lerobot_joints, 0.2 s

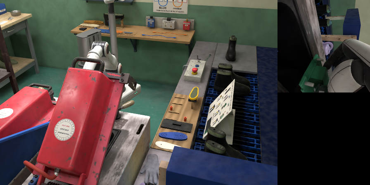R joints 63 35 70 44 44 -144, 529 -699 991, 23 -70 -68, 95 32 -1, 20, tips 22 37 177, 22 92 178, 10 64 89, -15 61 80, -31 60 72. Torso joints 400. Base. Camera 1408 -1386 1947, -53 67 -52, 79 61 -3
{"j1.pos": 63.3, "j2.pos": 35.2, "j3.pos": 70.0, "j4.pos": 43.7, "j5.pos": 44.4, "j6.pos": -144.3, "grip.pos": 14, "thumb_x.pos": 22.1, "thumb_y.pos": 37.0, "thumb_z.pos": 176.6, "index_x.pos": 21.9, "index_y.pos": 91.9, "index_z.pos": 178.2, "middle_x.pos": 9.6, "middle_y.pos": 64.3, "middle_z.pos": 88.6, "ring_x.pos": -14.6, "ring_y.pos": 61.0, "ring_z.pos": 79.5, "little_x.pos": -31.5, "little_y.pos": 59.9, "little_z.pos": 72.4, "t1.pos": 400.0, "forward.pos": 0.0, "left.pos": 0.0, "turn_left.pos": 0.0}

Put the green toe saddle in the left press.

{"j1.pos": 63.9, "j2.pos": 39.3, "j3.pos": 66.3, "j4.pos": 47.2, "j5.pos": 43.4, "j6.pos": -148.0, "grip.pos": 3, "thumb_x.pos": 23.6, "thumb_y.pos": 62.5, "thumb_z.pos": 169.0, "index_x.pos": 26.0, "index_y.pos": 66.3, "index_z.pos": 169.7, "middle_x.pos": 9.6, "middle_y.pos": 64.4, "middle_z.pos": 88.6, "ring_x.pos": -14.5, "ring_y.pos": 61.0, "ring_z.pos": 79.2, "little_x.pos": -30.4, "little_y.pos": 58.9, "little_z.pos": 72.8, "t1.pos": 400.2, "forward.pos": 0.1, "left.pos": 0.1, "turn_left.pos": 0.0}
